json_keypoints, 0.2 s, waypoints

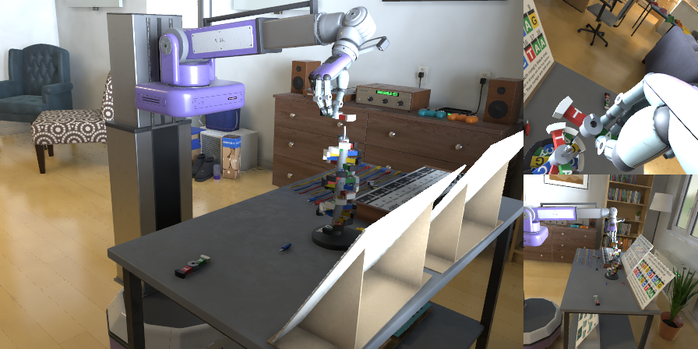R 697 -136 333, 11 -6 -99, -21 -98 4, 9, tips 15 35 122, 23 60 122, 5 58 123, -8 28 64, -17 31 56. Base. Camera 1260 -1090 525, -60 74 -31, 77 63 3
{"arm": {"points": [684.1, -128.9, 452.4, 699.9, -121.9, 332.8, 693.9, -150.1, 333.8], "thumb": [14.8, 35.5, 121.9], "index": [23.1, 60.5, 121.8], "middle": [5.3, 58.0, 123.1], "ring": [-7.8, 28.2, 64.4], "little": [-16.6, 30.5, 56.0]}, "base": [0.0, 0.0, 0.000]}

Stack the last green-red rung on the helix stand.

{"arm": {"points": [693.4, -105.1, 455.2, 707.5, -103.0, 335.6, 701.1, -121.9, 336.2], "thumb": [16.1, 51.7, 115.5], "index": [22.2, 54.3, 120.7], "middle": [5.0, 46.5, 117.4], "ring": [-8.0, 28.4, 63.6], "little": [-15.9, 30.6, 57.6]}, "base": [0.0, 0.2, 0.000]}
